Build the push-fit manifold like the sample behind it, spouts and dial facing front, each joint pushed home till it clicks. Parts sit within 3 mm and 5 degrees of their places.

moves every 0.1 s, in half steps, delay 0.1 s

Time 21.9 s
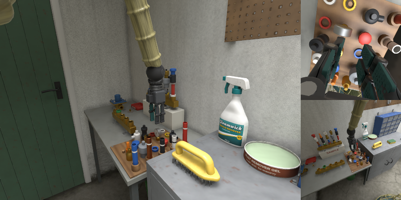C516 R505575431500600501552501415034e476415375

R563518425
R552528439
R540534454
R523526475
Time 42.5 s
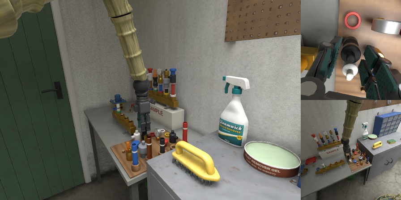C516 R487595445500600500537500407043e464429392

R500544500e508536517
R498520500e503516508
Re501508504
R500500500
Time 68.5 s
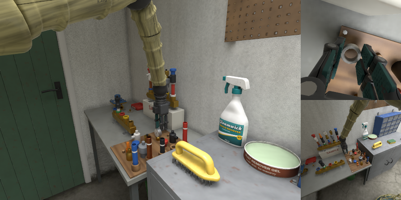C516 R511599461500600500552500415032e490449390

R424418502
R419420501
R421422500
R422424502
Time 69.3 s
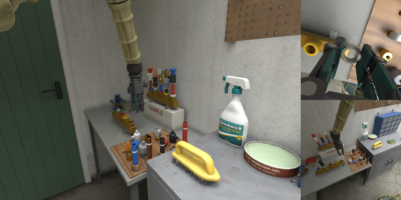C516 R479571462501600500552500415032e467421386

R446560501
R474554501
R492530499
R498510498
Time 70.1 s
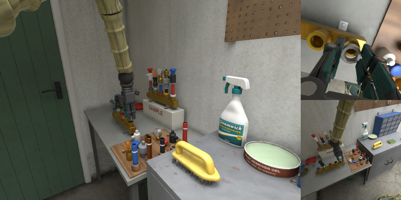C516 R466583462500600500552500415032e459428392

R502520500
R500522500
R500514502
R500506500
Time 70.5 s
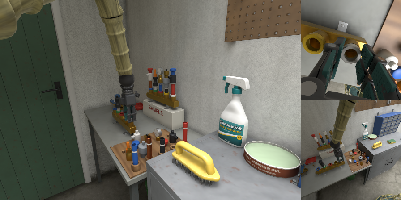C516 R466587462500600500552500415032e460430394

hold
hold
R500502498500500500511
hold
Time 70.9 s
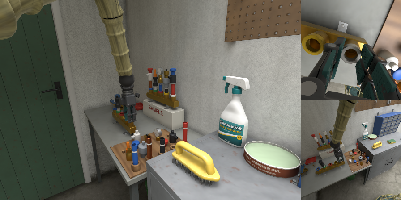C516 R466587462500600500552500415032e460430394

hold
hold
R500486498
R501462496
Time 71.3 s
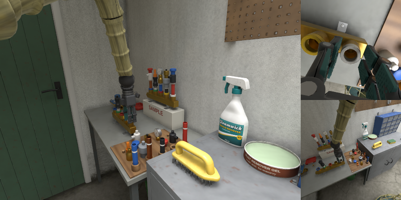C516 R466587462500600500552500415043e460431394

R509444479
R521436447
R532446421
R538464406
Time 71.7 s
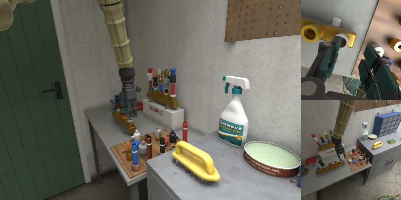C516 R469575454500600500552500415043e461421387

R539478400498500500491e537452445
R541482398
R543482397
R542482395
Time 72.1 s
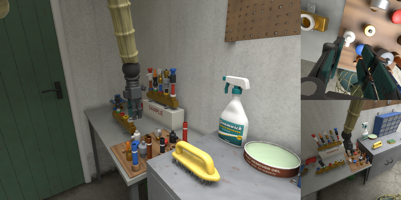C516 R478570433500600500553500415034e468409375

R539480398
R541480400
R541490400
R539508402
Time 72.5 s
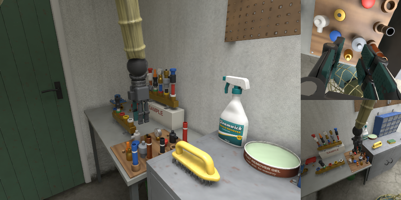C516 R488566411500600501552500415034e475401362

R535524415
R526532440
R514528466
R504514487
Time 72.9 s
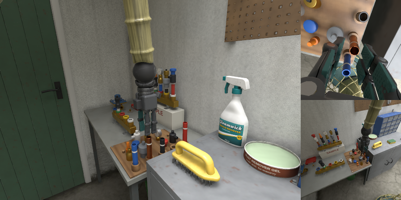C516 R494572395500600500552500415034e482400356

hold
hold
R498512498
R500528498
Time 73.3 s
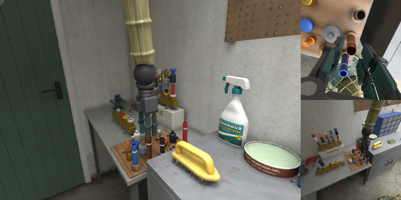C516 R495573394500600500552500415034e482401357

R500540498
R500544500
R498540498
R498528500
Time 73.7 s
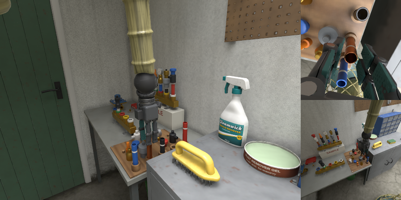C516 R495582393500600500552500415034e484407363

R500514500
hold
hold
R498498500500500500466
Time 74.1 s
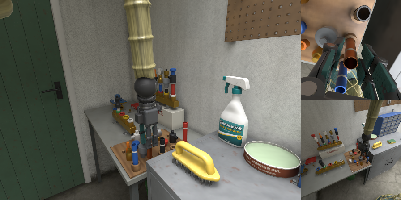C516 R495584393500600500552500415034e484410366

hold
hold
R500500500
hold
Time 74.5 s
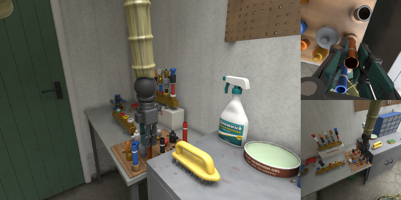C516 R495584393500600500552500415019e484410366

hold
R500476500
R500450500
R496422503e490442439
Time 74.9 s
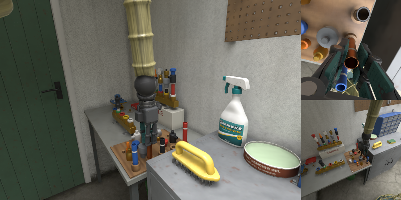C516 R495581394500600500552500415018e484409365

R491408509e484436429
R482410533e470444445
R471426558
R461448582
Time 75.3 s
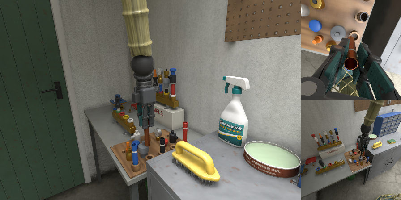C516 R492563398500600500552500415018e480396352

R456464593
R454472593
R454474591
R454474591
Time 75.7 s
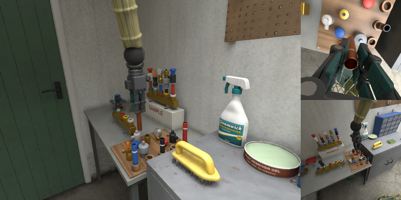C516 R483555417500600499552499415018e471394356

R454472591
R454472593
R454472591e474514532
R454472591e476518531
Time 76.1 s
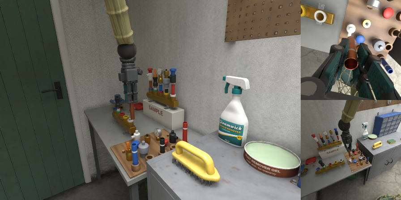C516 R472549437500600499552499415018e462397363

R456472591
R456472593
R454472593
R454474591
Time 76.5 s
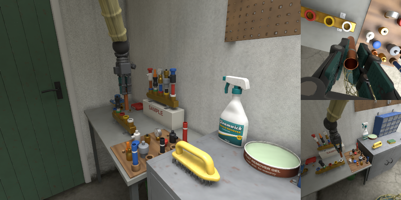C516 R464544455500600499552499415018e456401371

R454472591
R456472591
R454472591
R454474591
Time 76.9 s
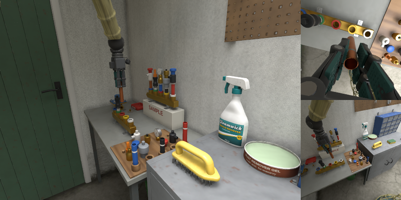C516 R452537477500600499552499415018e448407380

R454474591e475544542
R454478593e476552546
R454486593e472560548
R454498593
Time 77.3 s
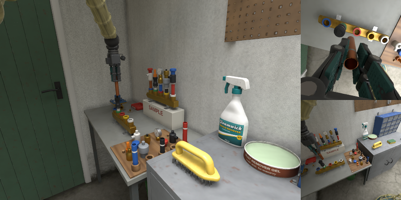C516 R442532497500600499552499415018e442418390

R454512591
R462540576
R471568558
R484590532
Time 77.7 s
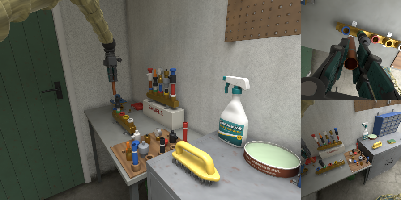C516 R433537515500600499552499415018e435436402

R496598513
R500584500
R502560498
R502532498
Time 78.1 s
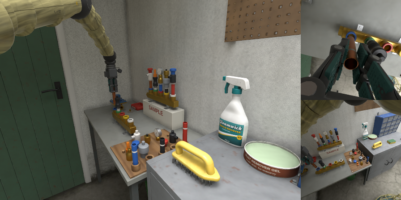C516 R431556518500600499552499415018e434450408

hold
hold
hold
hold
R499508496
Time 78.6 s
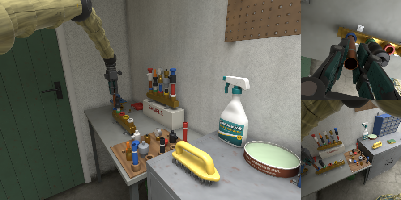C516 R432558518500600500552500415018e434452409

R499518496
R499524496
R500524498
R500524500
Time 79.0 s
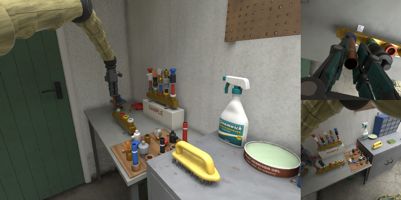C516 R432563518500600499552500415018e434453409

R500526500
R498532500502500500500
R500540498
R500544498
